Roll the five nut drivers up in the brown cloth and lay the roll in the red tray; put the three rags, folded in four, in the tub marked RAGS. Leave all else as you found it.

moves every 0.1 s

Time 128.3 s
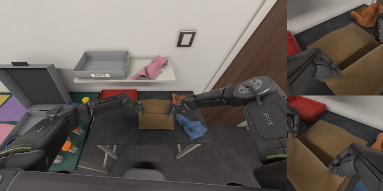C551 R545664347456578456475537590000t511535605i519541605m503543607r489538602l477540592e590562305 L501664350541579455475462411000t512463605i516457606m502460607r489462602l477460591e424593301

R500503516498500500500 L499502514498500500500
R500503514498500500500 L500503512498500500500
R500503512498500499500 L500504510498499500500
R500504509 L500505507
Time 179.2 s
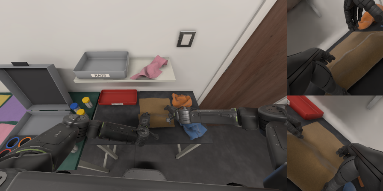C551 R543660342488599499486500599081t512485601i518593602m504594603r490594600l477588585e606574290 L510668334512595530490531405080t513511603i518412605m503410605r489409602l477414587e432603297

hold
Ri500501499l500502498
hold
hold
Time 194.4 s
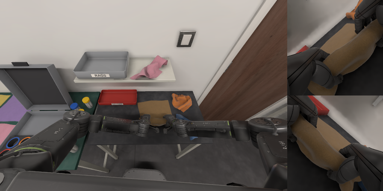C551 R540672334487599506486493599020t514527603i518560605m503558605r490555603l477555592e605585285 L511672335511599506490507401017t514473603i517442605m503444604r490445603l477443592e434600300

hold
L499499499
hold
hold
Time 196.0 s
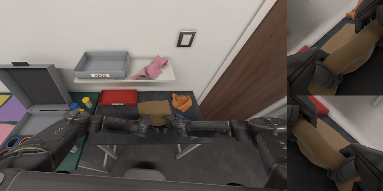C551 R540672334487599506486493599020t514527603i518560605m503558605r490555603l477555592e605585285 L511672335511599506490507401016t514473603i517442604m503445604r490446603l476444592e434600300

hold
hold
hold
hold
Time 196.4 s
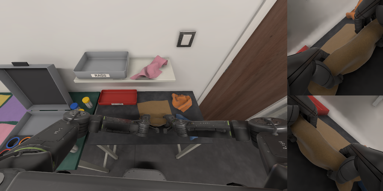C551 R540671334487599506486493599020t514527603i518560605m503558605r490555603l477555592e605585285 L511672335511599506490507401016t515473603i517442605m503445604r490446603l476444592e434600300

hold
Lt500485495
hold
hold
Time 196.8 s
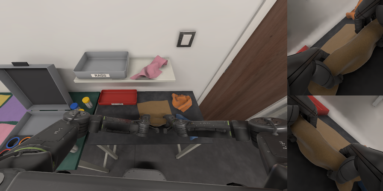C551 R540671334487599506486493599020t514527603i518560605m503558605r490555603l477555592e605585285 L511672335511599506490507401016t515473603i517442605m503445604r490446602l476444592e434600300

Lm500502500
hold
hold
Li500511498
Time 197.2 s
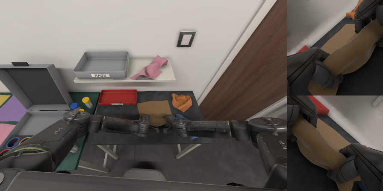C551 R540672334487599505486493599020t514527603i518560605m503558605r490555603l477555592e605585285 L511672335511599506490507401016t515473603i517442605m503446604r490446602l476444592e434600300

Lt500484495
hold
hold
hold
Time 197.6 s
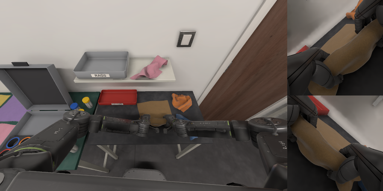C551 R540672334487599505486493599020t514527603i518560605m503558605r490555603l477555592e605585285 L511672335511599506490507401016t515473603i517442605m503446604r490446602l476444592e434600300

hold
hold
hold
hold
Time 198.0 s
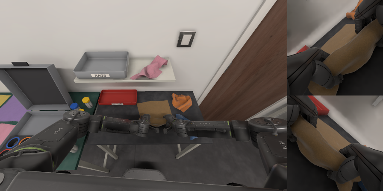C551 R540672334487599506486493599020t514527603i518560605m503558605r490555603l477555592e605585285 L511672335511599506490507401016t515473603i517443605m503446604r490446602l476444592e434600300

hold
hold
hold
hold
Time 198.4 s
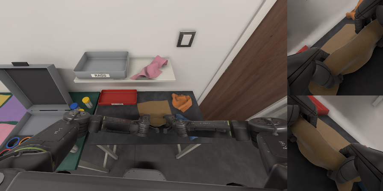C551 R540672334487599506486493599020t514527603i518560605m503558605r490555603l477555592e605585285 L511672335511599506490507401016t515473603i517443605m503446604r490446602l476444592e434600300

hold
hold
hold
hold
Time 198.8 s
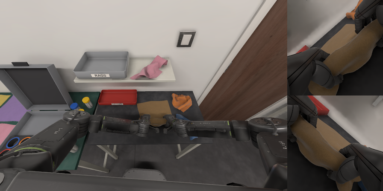C551 R540672334487599506486493599020t514527603i518560605m503558605r490555603l477555592e605585285 L511672335511599506490507401016t515473603i517443605m503446604r490446602l476444592e434600300

hold
hold
Rr500497500
hold
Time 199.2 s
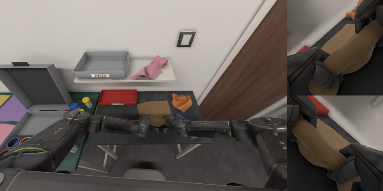C551 R540672334487599506486493599020t514527603i518560605m503558605r490555603l477555592e605585285 L511672335511599506490507401016t515473603i517443605m503446604r490446602l476444592e434600300

Rt500517494
Rr500498499
hold
Rl500499500
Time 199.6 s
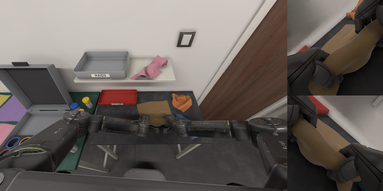C551 R540672334487599506486493599020t515527603i518560605m503558605r489555603l477555592e605585285 L511672335511599506490507401016t515473603i517443605m503446604r490446602l476444592e434600300

hold
hold
hold
hold
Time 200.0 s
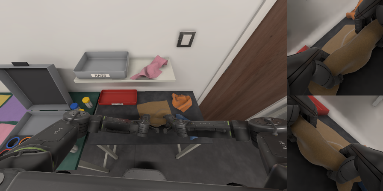C551 R540671334487599506486493599020t515527603i518560605m503558605r489555603l476554592e605585285 L511672335512599506490507401016t515473603i517443605m503446604r490446602l476444592e434600300

hold
hold
hold
hold
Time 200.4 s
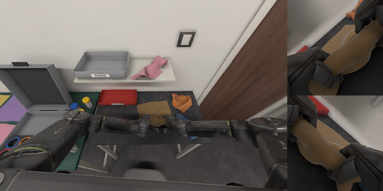C551 R540672334487599505486493599020t514527603i518560605m503558605r489555603l476554592e605585285 L511672335512599506490507401016t515473603i517443605m503446604r490446602l476444592e434600300

hold
hold
hold
hold
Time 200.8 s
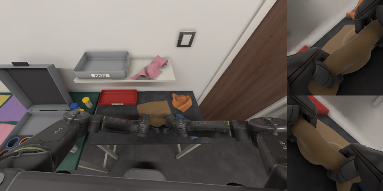C551 R540671334487599506486493599020t514527603i518560605m503558605r489555603l476554592e605585285 L511672335512599506490507401016t515473603i517443605m503446604r490446602l476444592e434600300

hold
hold
Rr501496499
hold
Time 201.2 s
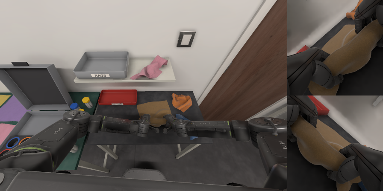C551 R540672334487599505486493599020t514527603i518560605m503558605r489555603l476554592e605585285 L511672335512599506490507401016t515473603i517443605m503446604r490446602l476444592e434600300

hold
hold
R499500499496500499500 L499499499497500499500
R499500499492500499500 L499499499493500499500
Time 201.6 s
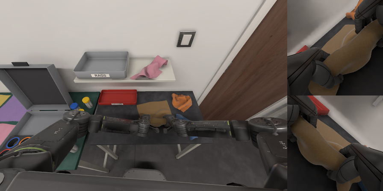C551 R540672334488599504486494599020t514526603i518560605m503558605r490555603l476554592e605585285 L511672335512599505490506401016t515473603i517443605m503446604r490446602l476444592e434600300

R499499499489500500500 L499498500490500500500
R500498498489500500500 L499497500489500500500
R500497498489500500500 L500496500489500500500
R500498498489500499500 L499496499489500500500
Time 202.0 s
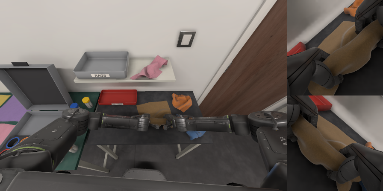C551 R540671333487599491486507599020t514526603i518560605m503557605r490554603l476554592e604581289 L511671334512599492490493401016t515473603i517443605m503446604r490446602l476443592e433598302

R500497499489500499500t500511497i500490498m500496499r500497499 L499496499489500500500r500501500
R500497499489500499500e490482518 L499497500489500499500
R500498499488500500500t500513496 L499497500489499499500
R499498499489500500500t500516495i499489498m500496499r500497499 L499497500489499499500
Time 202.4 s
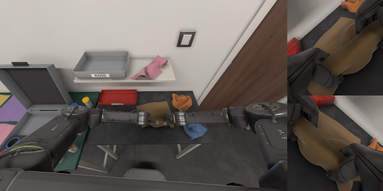C551 R540671333488597479486519597020t515526604i518559605m503557605r490554603l476554592e601575294 L511671334512597480490481402016t515474603i517443605m503446604r490446603l476443592e434595304

Rt500518494i499488497m500495499
R499498499497500499500t500519493i499487496
Rm500494498l500499500 L500498499499500500500
Rt500516494i500488497m500495498
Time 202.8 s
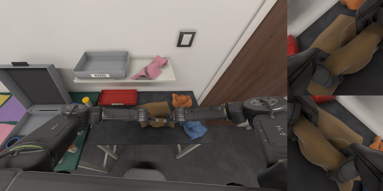C551 R540670332488595471486527595020t515526604i518560605m503557605r489554602l476554592e599573296 L511670333512595472490473404016t514474603i518443605m503446604r490446603l476443592e434595304

R500499499
Rt500513496i500490498m501496499
Rt499510497i499491498m501497499
R500499499500500500500r500498499
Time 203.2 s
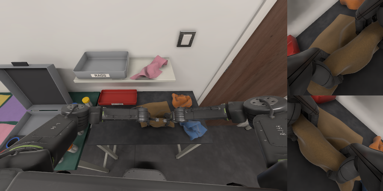C551 R540670332489595471486527595020t514526604i518560605m503557605r489554602l476553592e599573297 L511670333512595472490473404016t514473603i517443605m503446604r490446603l476443592e434594304

hold
Rt500511497
hold
Rt500512496i500490498m500496499
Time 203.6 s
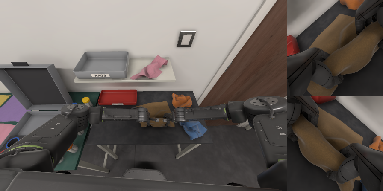C551 R540670332488595471486527595020t514525604i518559605m504557605r489554602l476553592e599573297 L511670333512595472490473404016t514473603i518443605m503446604r490446603l476443592e434594304

hold
Rt500514496
Rt500511497i499491498m500497499
hold
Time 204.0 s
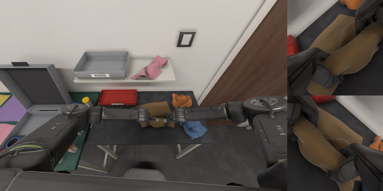C551 R540670332488595471486527595020t514525604i518559606m504557605r489554602l476553592e599573297 L511670333512595472490473404016t514473603i517443605m503446604r490446603l476443592e434594304

Rt499508498i499493499r500499500
hold
Rt500509497i500492498
Rt500512497i500491498r500498499
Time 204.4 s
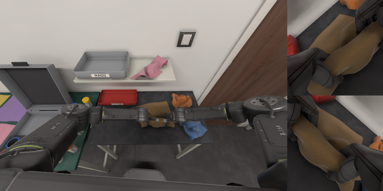C551 R540670332488595471486527595020t513525604i518559606m504557605r489554602l476553592e599573297 L511670333512595472490473404016t514474603i518443605m503446604r490446603l476443592e434595304

Rt501514496i500490498m500496499
hold
hold
hold
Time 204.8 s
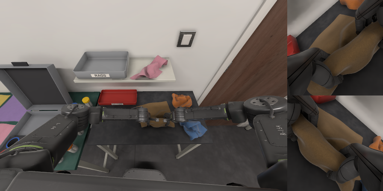C551 R540670332488595471486527595020t514525604i518559606m503557605r489554602l476553592e599573297 L511670333512595472490473404016t514474603i517443605m503446604r490446603l476443592e434594304

hold
Rt500510497i499492498m500497499r501499500
Rt500509497
hold
